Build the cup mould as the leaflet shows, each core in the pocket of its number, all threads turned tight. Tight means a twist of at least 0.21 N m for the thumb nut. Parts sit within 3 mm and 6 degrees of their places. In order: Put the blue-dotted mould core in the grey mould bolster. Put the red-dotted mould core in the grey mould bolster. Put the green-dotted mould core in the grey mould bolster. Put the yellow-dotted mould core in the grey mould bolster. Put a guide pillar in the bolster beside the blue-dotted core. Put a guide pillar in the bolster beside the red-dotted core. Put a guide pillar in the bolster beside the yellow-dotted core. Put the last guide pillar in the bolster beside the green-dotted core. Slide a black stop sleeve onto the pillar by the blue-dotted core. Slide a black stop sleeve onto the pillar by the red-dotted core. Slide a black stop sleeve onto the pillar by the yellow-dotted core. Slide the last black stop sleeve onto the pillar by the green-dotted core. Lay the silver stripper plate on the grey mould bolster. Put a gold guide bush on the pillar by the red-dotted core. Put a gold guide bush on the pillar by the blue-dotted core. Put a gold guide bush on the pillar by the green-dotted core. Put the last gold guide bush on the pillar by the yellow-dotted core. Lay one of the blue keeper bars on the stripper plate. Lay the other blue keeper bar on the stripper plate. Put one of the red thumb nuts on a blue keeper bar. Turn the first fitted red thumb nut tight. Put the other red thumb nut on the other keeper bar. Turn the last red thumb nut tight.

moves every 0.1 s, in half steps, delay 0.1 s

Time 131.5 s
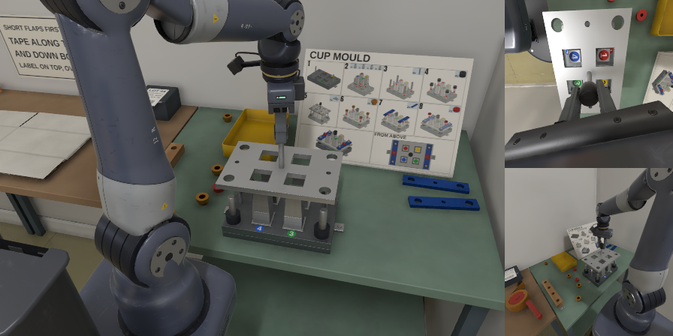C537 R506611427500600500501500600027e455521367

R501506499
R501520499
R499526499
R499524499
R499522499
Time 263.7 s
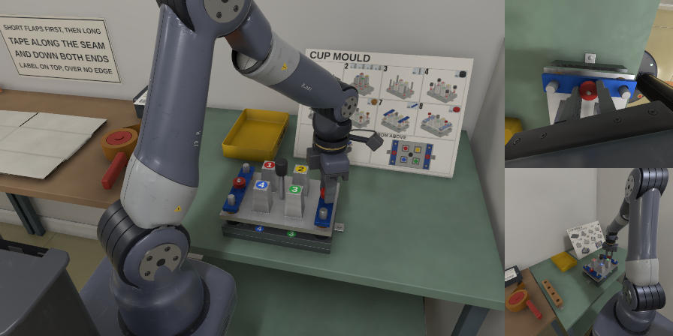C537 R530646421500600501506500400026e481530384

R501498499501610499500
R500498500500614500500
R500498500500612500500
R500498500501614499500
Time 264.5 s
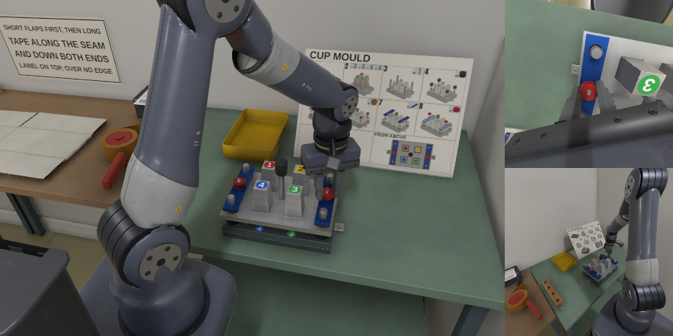C537 R530646421500600500400500502026e482530384

R500498500501614499500
R500498500501614499500
R501498499501612499500
R501498499501614499500
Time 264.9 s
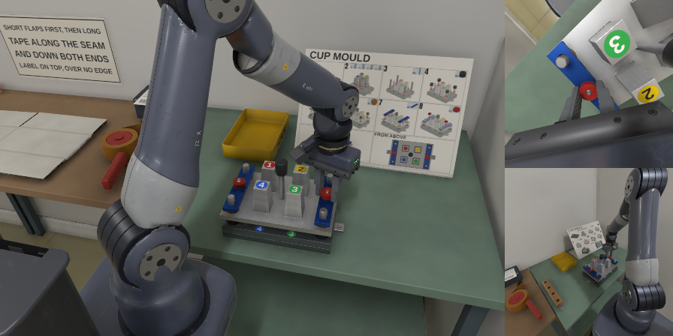C537 R530646421500600500435500576026e482530384

R500498500501614499500
R500498500501612499500
R500498500501614499500
R500498500500614500500
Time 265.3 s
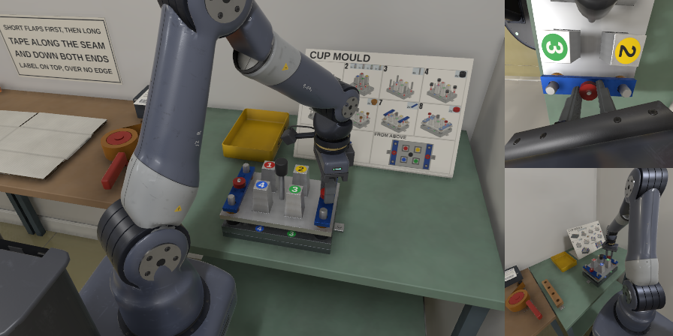C537 R530647421500600501514499599026e482530384

R500498500500614500500
R500498500501614499500
R500498500500612500500
R500498500500614500500
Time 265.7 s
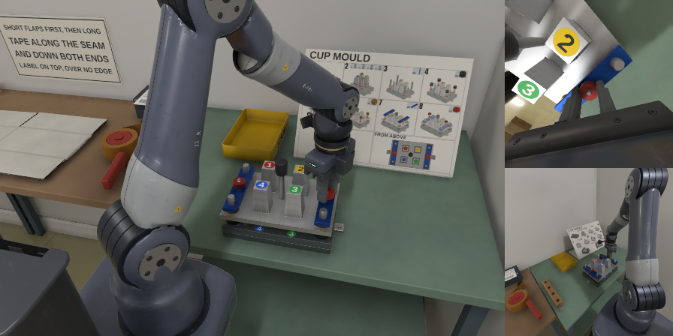C537 R530647421500600501583500555026e482530384

R500498500501614499500
R500496500500612500500
R500496500500614500500
R500496500501606499500
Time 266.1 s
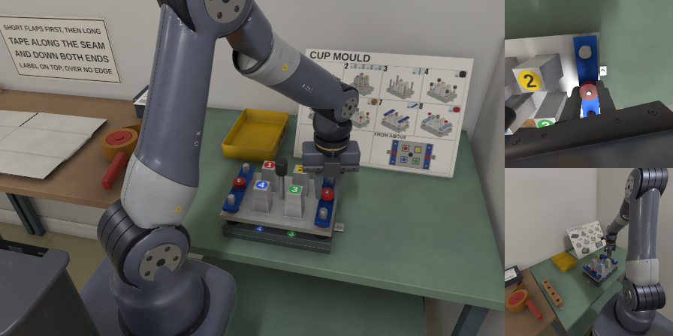C537 R530647421500600501597500474026e482530384

R500496500500566500500
R500496500500524500500
hold
hold
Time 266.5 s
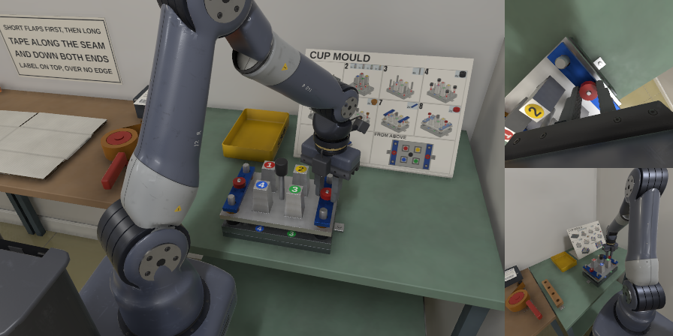C537 R530647421500600501579500438026e482530384

R500496500501500499510
R500496500501500499509
hold
hold
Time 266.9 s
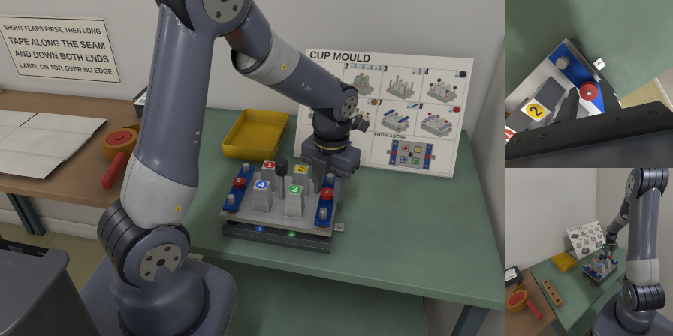C537 R530646421501600501579500438035e481529384

R499502499499474501500
R499500499499430501500
R500500500500398500500
R500500500500390500500
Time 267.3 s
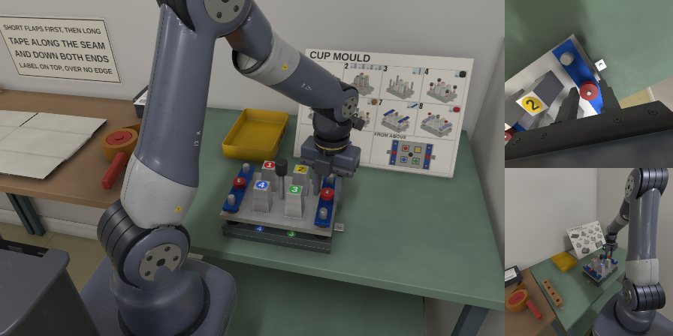C537 R530646421500600501595500469035e481530384

R500500497500388500500
R500498497500388500500
R499498499500388500500
R500500500499386499500
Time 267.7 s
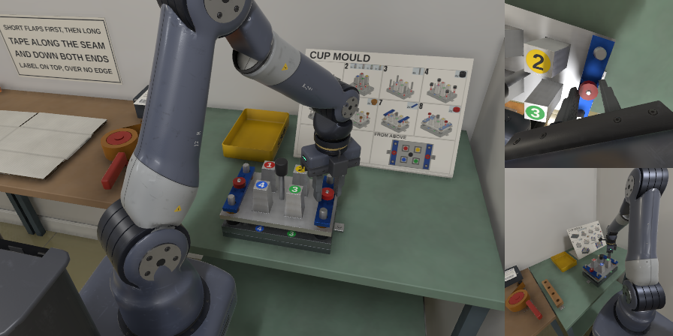C537 R530646421500600501587500549035e481530384

R500500500499386499500
R499500499500386500500
R499498499500388500500
R500498500500386500500
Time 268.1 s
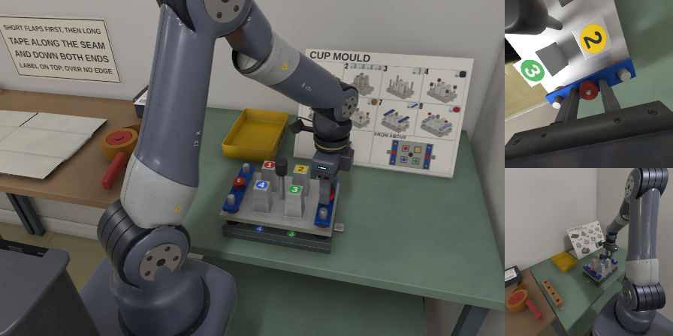C537 R530646421500600501521499598035e481529384

R500500500499386501500
R500500500497386500500
R500500500499386499500
R499498499500386500500
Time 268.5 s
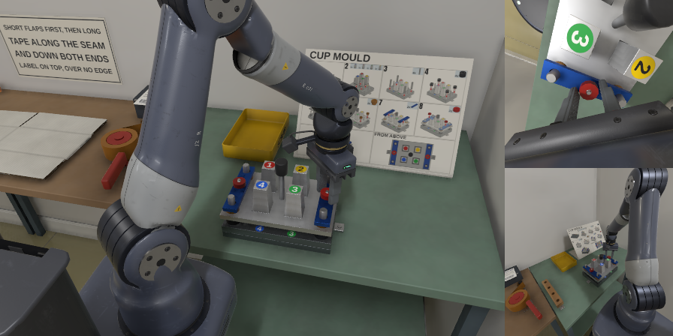C537 R530646421500600500440500580035e481530384

R500498497500386500500
R501500499500388500500
R500500500500388500500
R500500500500386500500
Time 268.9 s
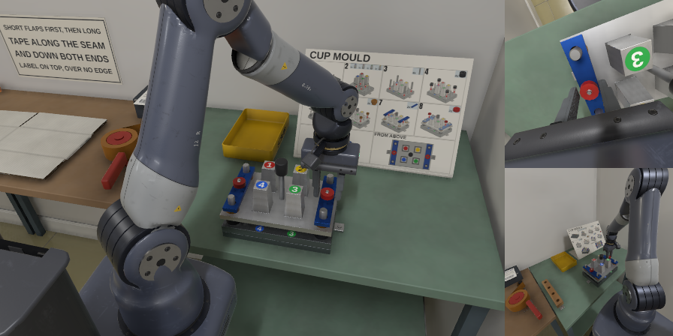C537 R530646421501600500402500519035e481530384

R499498499499386499500
R499500499499388499500
R500500500500388500500
R500500500499386501500
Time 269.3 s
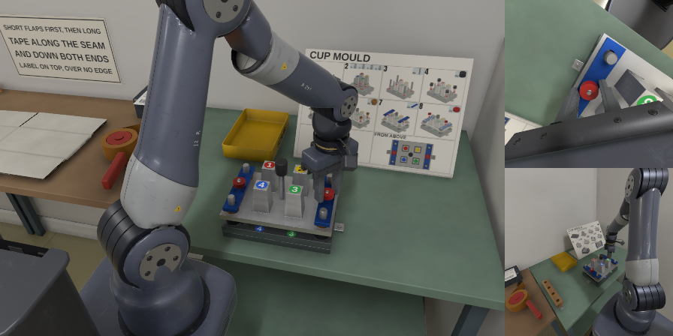C537 R530646421501600501427501432035e481530384

R499498499499386499500
R499498499500388500500
R500500500500410500482
R500502500500456500500
